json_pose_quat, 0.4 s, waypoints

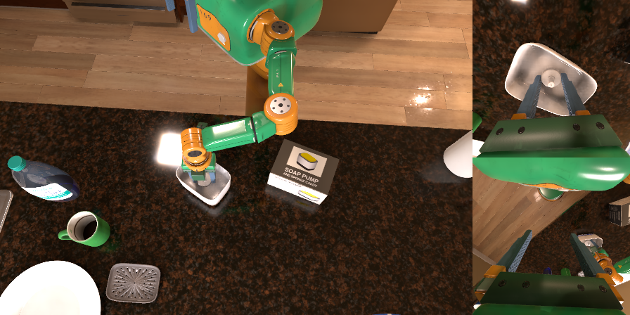R 230 12 1257, 0 0 -100, 0 100 0, 80. L 401 268 962, 0 2 -100, -75 66 1, 40. Camera 534 564 1842, -26 -30 -92, -76 65 0
{"right": {"position": [0.230, 0.012, 1.257], "rotation": [0.001, 0.000, -1.000, 0.000], "gripper": 0.080}, "left": {"position": [0.401, 0.268, 0.962], "rotation": [0.003, -0.410, 0.912, 0.009], "gripper": 0.040}}

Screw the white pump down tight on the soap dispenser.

{"right": {"position": [0.228, 0.013, 1.258], "rotation": [0.000, 0.000, -1.000, -0.001]}, "left": {"position": [0.399, 0.268, 0.959], "rotation": [0.004, -0.409, 0.913, 0.008], "gripper": 0.030}}
